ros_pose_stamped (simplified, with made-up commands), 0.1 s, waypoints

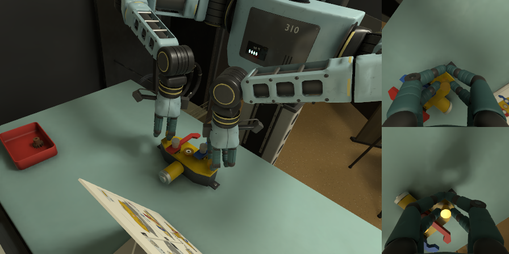R 411 -130 77, 6 -6 -100, -69 -72 0, 0, tips 19 -8 129, 19 6 128, -19 16 131, -19 -15 131. L 386 51 78, -6 6 -100, 70 71 0, 0, tips 19 8 128, 19 -6 128, -19 -16 131, -19 16 131. Base. Camera 796 229 524, -65 -45 -62, -64 76 12
right_pose: {position: {x: 0.4109, y: -0.1304, z: 0.0773}, orientation: {x: 0.926, y: -0.374, z: 0.040, w: 0.018}}
right_gripper: {position: 0.0000}
right_thumb: {thumb_x: 0.0186, thumb_y: -0.0076, thumb_z: 0.1289}
right_index: {index_x: 0.0186, index_y: 0.0064, index_z: 0.1281}
right_middle: {middle_x: -0.0186, middle_y: 0.0165, middle_z: 0.1312}
right_ring: {ring_x: -0.0186, ring_y: -0.0151, ring_z: 0.1311}
left_pose: {position: {x: 0.3858, y: 0.0509, z: 0.0780}, orientation: {x: -0.378, y: -0.925, z: -0.015, w: 0.040}}
left_gripper: {position: 0.0000}
left_thumb: {thumb_x: 0.0185, thumb_y: 0.0080, thumb_z: 0.1285}
left_index: {index_x: 0.0186, index_y: -0.0060, index_z: 0.1276}
left_middle: {middle_x: -0.0186, middle_y: -0.0160, middle_z: 0.1308}
left_ring: {ring_x: -0.0186, ring_y: 0.0158, ring_z: 0.1310}
base: {forward: 0.0000, left: 0.0000, turn_left: 0.000}

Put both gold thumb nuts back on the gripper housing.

right_pose: {position: {x: 0.4080, y: -0.1327, z: 0.0767}, orientation: {x: 0.880, y: -0.472, z: 0.037, w: 0.023}}
right_thumb: {thumb_x: 0.0186, thumb_y: -0.0046, thumb_z: 0.1279}
right_index: {index_x: 0.0186, index_y: 0.0024, index_z: 0.1261}
right_middle: {middle_x: -0.0186, middle_y: 0.0025, middle_z: 0.1262}
right_ring: {ring_x: -0.0186, ring_y: -0.0011, ring_z: 0.1261}
left_pose: {position: {x: 0.3889, y: 0.0533, z: 0.0775}, orientation: {x: -0.476, y: -0.878, z: -0.023, w: 0.039}}
left_thumb: {thumb_x: 0.0185, thumb_y: 0.0069, thumb_z: 0.1278}
left_index: {index_x: 0.0186, index_y: -0.0020, index_z: 0.1256}
left_middle: {middle_x: -0.0186, middle_y: -0.0030, middle_z: 0.1258}
left_ring: {ring_x: -0.0186, ring_y: 0.0018, ring_z: 0.1250}
base: {forward: 0.0005, left: 0.0002, turn_left: 0.000}
